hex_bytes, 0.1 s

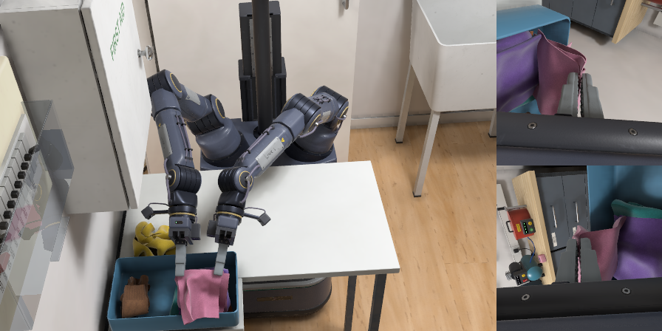R -220 1160 942, -3 52 -85, -2 85 53, 3. L -128 1160 941, -20 50 -84, 11 -84 -52, 3. Base. Camera 2169, -3 66 75, 100 5 0

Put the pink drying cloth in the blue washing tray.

800800800800800800FFF800800800800800800FFF800800800
